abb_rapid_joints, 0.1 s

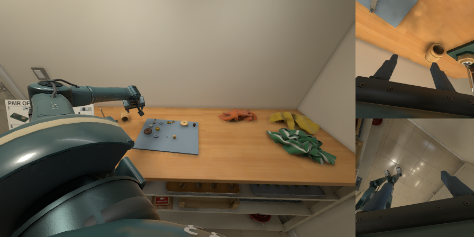R joints 135 4 110 77 41 83 110, 390 -546 1254, 0 0 -100, 0 -100 0, 110. L joints 91 93 -112 79 -126 54 -104, 362 749 996, 20 58 -79, -94 33 0, 73. Torso joints 497. Base. Head 47 37. Camera 89 64 1439, 55 58 -60, 73 -68 0
T_ROB_R: MoveAbsJ [134.6,3.9,109.6,77.2,41.3,83.0,110.2], vmax, fine, tool0;
T_ROB_R: g_MoveTo 110.0;
T_ROB_L: MoveAbsJ [90.6,93.0,-111.5,79.4,-125.6,53.6,-104.0], vmax, fine, tool0;
T_ROB_L: g_MoveTo 72.8;
Set_torso [497.2];
Set_base [0.0,0.0,0.0];
Set_head [46.9,37.0];

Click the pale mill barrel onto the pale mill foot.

T_ROB_L: MoveAbsJ [87.4,92.6,-113.0,69.6,-119.6,44.8,-111.2], vmax, fine, tool0;
Set_base [0.0,0.2,0.0];
Set_head [46.8,36.9];
